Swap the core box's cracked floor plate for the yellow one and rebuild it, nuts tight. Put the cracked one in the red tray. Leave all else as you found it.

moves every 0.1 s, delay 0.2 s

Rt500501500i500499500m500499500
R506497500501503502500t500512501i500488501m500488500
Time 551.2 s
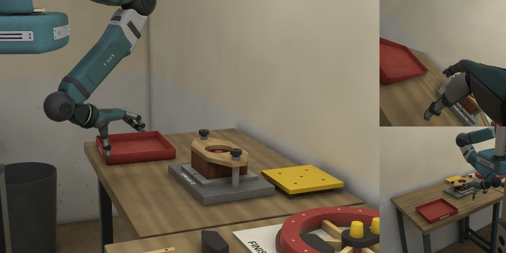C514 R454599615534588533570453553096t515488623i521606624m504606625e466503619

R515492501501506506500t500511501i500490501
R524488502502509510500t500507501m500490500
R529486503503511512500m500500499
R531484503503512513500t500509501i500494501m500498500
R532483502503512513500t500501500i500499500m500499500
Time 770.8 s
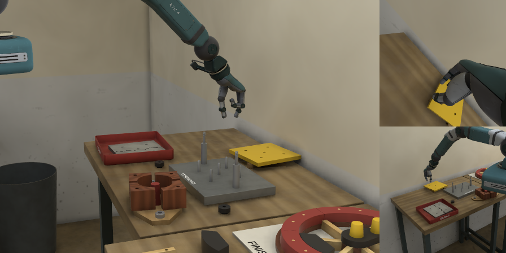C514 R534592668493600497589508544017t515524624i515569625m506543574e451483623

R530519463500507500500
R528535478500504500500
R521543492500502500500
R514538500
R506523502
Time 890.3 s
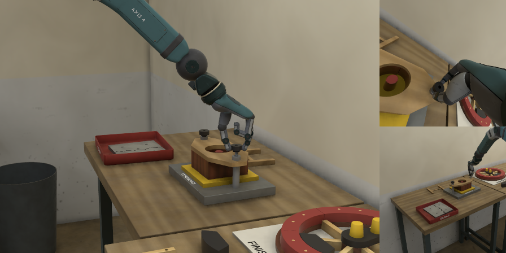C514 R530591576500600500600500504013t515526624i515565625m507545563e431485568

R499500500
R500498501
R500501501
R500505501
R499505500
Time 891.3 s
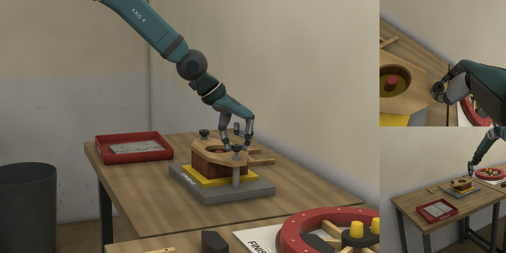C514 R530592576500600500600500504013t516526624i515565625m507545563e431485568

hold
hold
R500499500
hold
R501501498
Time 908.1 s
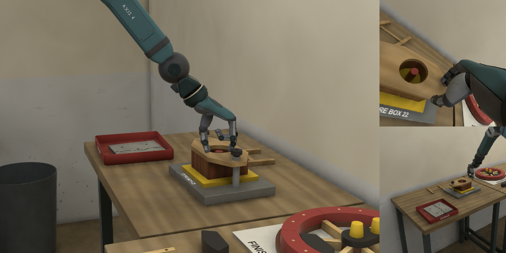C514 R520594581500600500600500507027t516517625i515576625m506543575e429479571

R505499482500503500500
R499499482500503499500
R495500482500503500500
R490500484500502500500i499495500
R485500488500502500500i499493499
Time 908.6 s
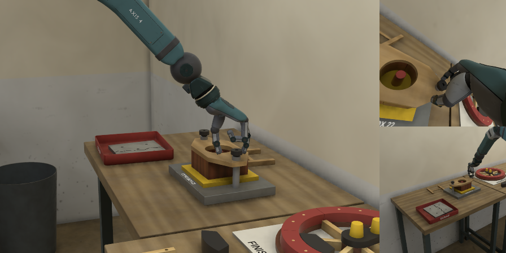C514 R526594576500600500600500504030t516517625i516580626m506543575e431483568

R482500494i499491499
R480500501i500490499
R482500509500498500500i501491500
R486500515500497500500i501495500
R494501519500497501500i501501500
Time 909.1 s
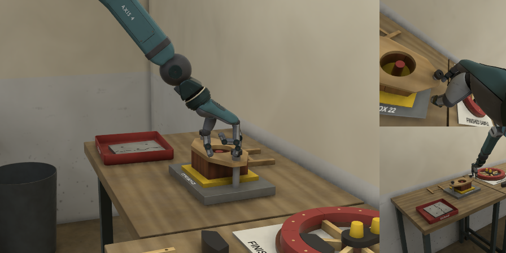C514 R519594571500600500600500502028t516517625i514576625m506543574e429478566

R502500520500497501500i500503500
R512500518500497500500i500504500
R517500513500498500500
R513500508
hold
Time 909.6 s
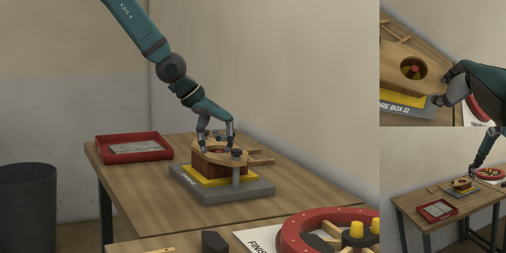C514 R518594580500600500600500507027t516517625i515575625m506543574e429477570

hold
hold
R509500496
R516500491500501500500
R513500485500502500500
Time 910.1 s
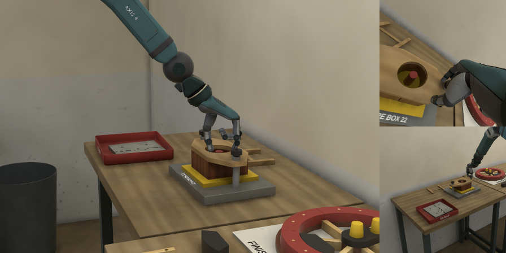C514 R521594582500600500600500508028t516517625i515576625m506543575e430480571

R506500482500503500500
R499500482500503499500
R495500482500503500500
R490500484500503500500i499495500
R485500488i499493500
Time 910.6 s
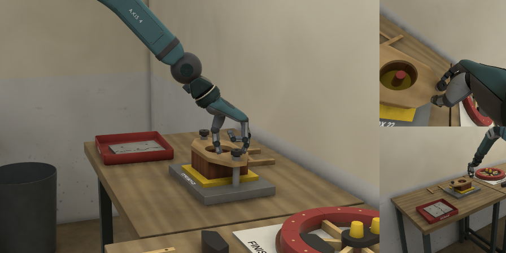C514 R526594576500600500600500504030t516517625i516580625m506543575e431483568

R482500495i500492500
R481500501i501492500
R482500508500499501500i502493500
R486500515500497500500
R494500520500496500500i500501500
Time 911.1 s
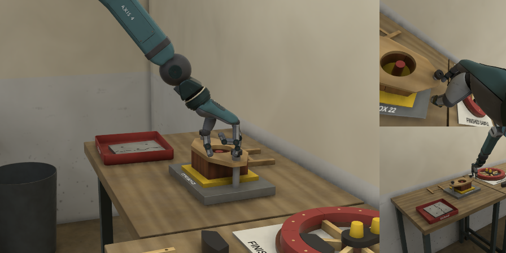C514 R519594571501600500600499502028t516517625i514576625m506543574e429478566

R502500521500496500500i500503500
R512500518
R519500512500498500500
R522500504500500500500
R521500495500501500500
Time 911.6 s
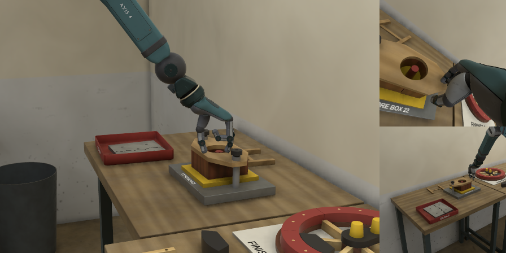C514 R518594580501600500600499507027t516517625i515575626m506543574e429477570

R517499487500502500500
R513497484500503500500
R507497488
hold
hold
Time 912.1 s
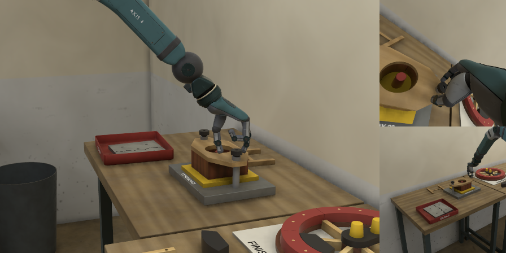C514 R527593577500600500600500505027t516517625i516576626m506543575e431484569

R500500500
R500498500
R500486500
R500474500
R500478500
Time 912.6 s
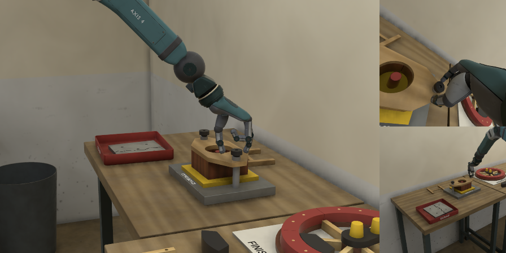C514 R528593576500600500600500504027t516517625i516576626m506543575e431484568

R500491500
R500500500
hold
hold
Rt499497501i500505501m500500504
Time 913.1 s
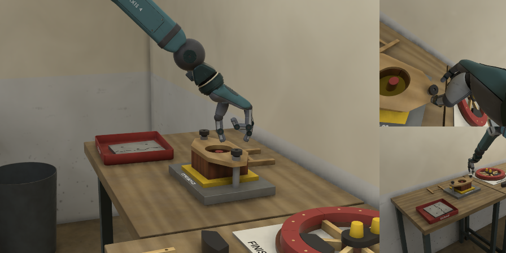C514 R528586576500600500600500504027t516517625i516576626m506543575e430479568

Rt499488501i502515501m499504521
Rt500478500i505524500m499525542
Rt500475498i506523498m500549544
Rt500481497i507515497m501558529
Ri504507498m501538509
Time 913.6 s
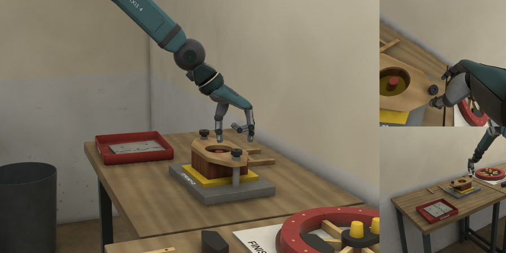C514 R528586576500600500600500504047t515506626i517590627m505547596e430479568

Rm501521501
hold
hold
R499500501497495498500t500513501i500488501m500490500
R499501501493490495500t500516501i500484501m500488500
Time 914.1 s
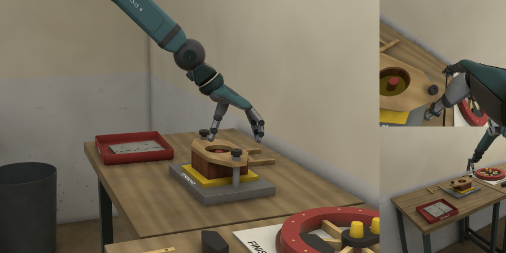C514 R528586576500600500600500504096t515488623i524606624m506605625e430479568

R499501502490487494500t500515501i500486501m500489500
R499501502489486494500t500512500i500488500m500488500
R499501502489486493500t500513500i500488500m500488500
R499501502488486493500t500513500i500489500m500488500
R498501502488486493500t500510500i500495500m500488500
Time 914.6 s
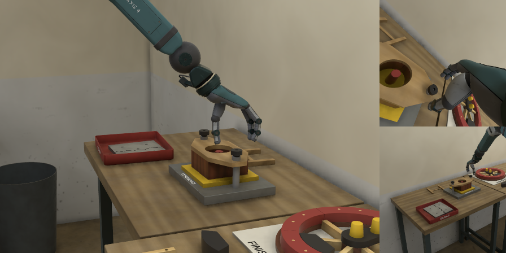C514 R528586576508599488598494521071t515505624i523589626m506593625e429478569

R498502502487486493500t500503500i500495500m500495500
R498502502487487493500t500502500m500495500
R498502502487487493500i500498500m500499500
R498503501487487493500t501506499i500497499m500496499
R498503501487488493500t500501500i500499500m500499500
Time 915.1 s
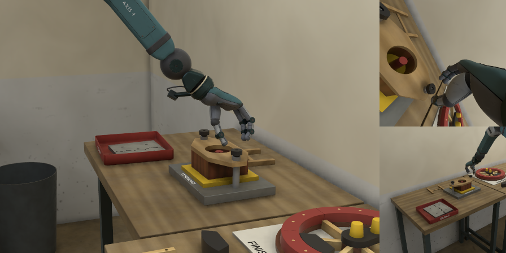C514 R528587576526592471588490547045t515517624i523577625m506578626e429477571

R498503501487488493500t500504499i500496499m500497499
R499502501486488492500t500498500i500501500m500500501
R498503501486488492500i500501500
R498503501486489493500
R498503501488491494500
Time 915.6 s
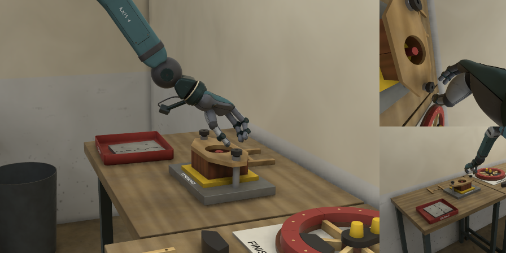C514 R528587576545579458574493567038t515521624i523573625m506575625e429477572

R499502500490493495500m500500499
R500501500494496497500
hold
hold
R500500500500500500500
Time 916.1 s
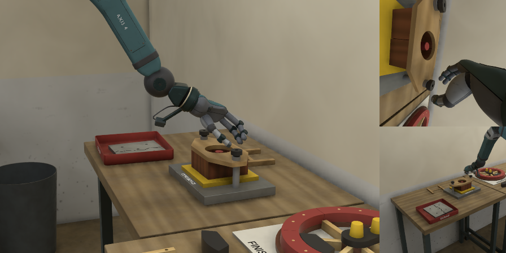C514 R528588576559565452563500578041t515519624i523575625m506575625e429479573

R500501500
R500507500
R500513500
R500516500
R500514500500500499500
R499509500
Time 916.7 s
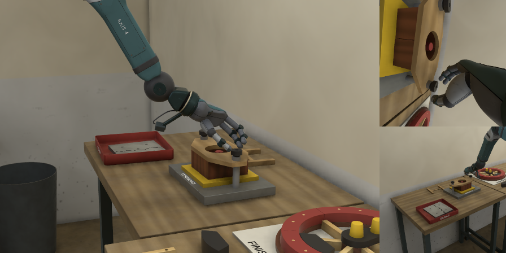C514 R528591576559565452563501578042t515519624i523575625m506575625e430481573

R500503500
hold
Rt500505500i500495500m500495500
Rt500511500i500489500m500489500
Rt500511500i500489500m500489500
Rt500510500i500489500m500489500
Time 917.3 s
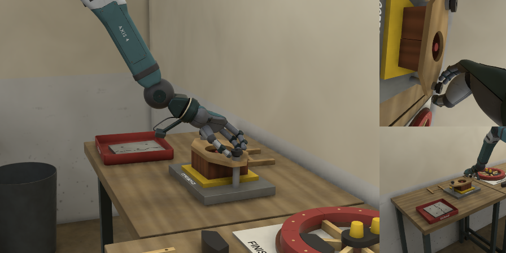C514 R528595576559564452563500578040t515519624i523575625m506575625e431485573

Rt500498500i500500499m500500499
Rt501506498i499498499m500497498
Rt501514495i499495497m500494496
Rt501516495i499492498m500492497
R499500499501501501500t501516495i499489497m500489496
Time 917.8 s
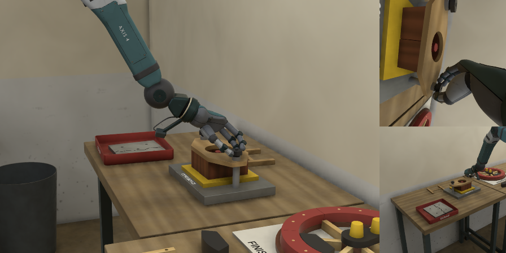C514 R528595577560564452563500578026t515527624i524568625m506568626e431485573

R500499499505504505500
R501498499509507510500
R502497499511509512500i498490498
R502497498511510512500
R502497498512511511500
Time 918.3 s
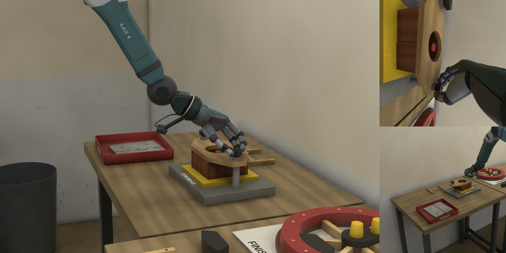C514 R528595576553571453567500574023t515529623i524567625m507568625e431484573

R502498498512512510500
R502498497512513510500
R502498497512513509500
R502498497512514508500
R501498496512515507500
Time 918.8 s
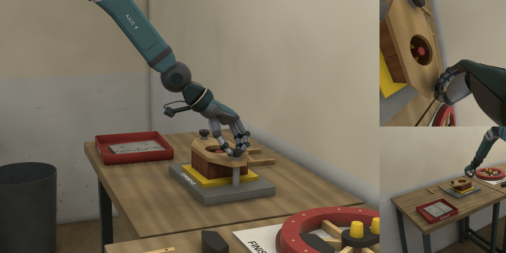C514 R528594577529588462580500560022t515529623i524566625m507567624e431483572

R501498496512515506500
R501499496512515505500t503516495
R501499496511515505500
R501499496511515504500
R500499497507510502500
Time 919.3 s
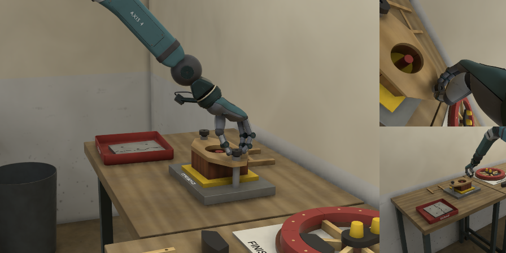C514 R529594577511597476592499538022t515529623i524566625m507567624e431485570

hold
hold
R499499497505507501500
R500499496509513502500
R500499495511516502500
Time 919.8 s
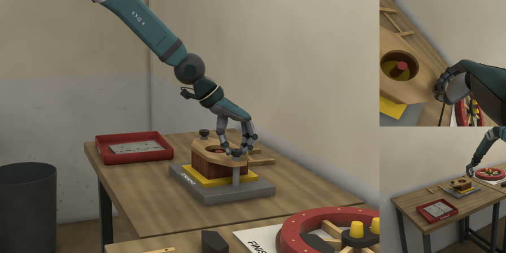C514 R529594576505599485597499526022t515529623i524566625m507567624e431485570

R499499495511516501500
R499500496511516501500
R499500496511516500500t504515496m499490498
R498500495511516500500
R498500495512516499500
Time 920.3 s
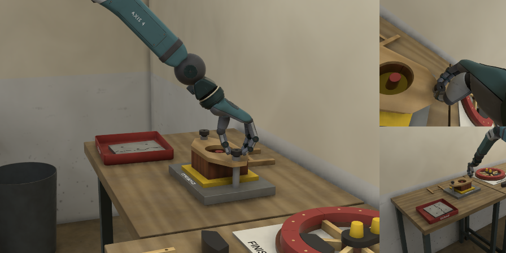C514 R529594576501600502600499501022t515529623i524566625m507567624e432486568

R498500496512516498500
R498500496512516498500
R498500496512515497500
R497500496512515496500
R497501496512514496500
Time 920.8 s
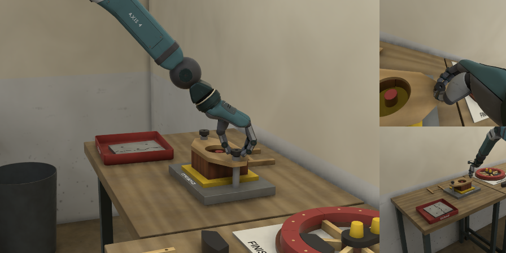C514 R529594576506598521597499474022t515530623i524566625m507567625e431484567

R497501496512514495500
R497501496512514494500
R496501496513514493500
R496501496513513493500
R496502496513512492500
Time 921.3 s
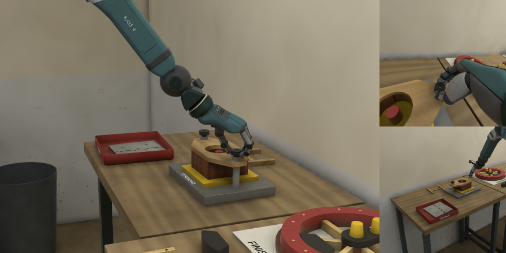C514 R529594576522590537588499452022t515530623i524566626m507567625e431483566

R496502497513511491500
R496502497513511490500
R496502497513510489500t506515495i498490496m499491497
R496503497512509489500
R497503498508506493500
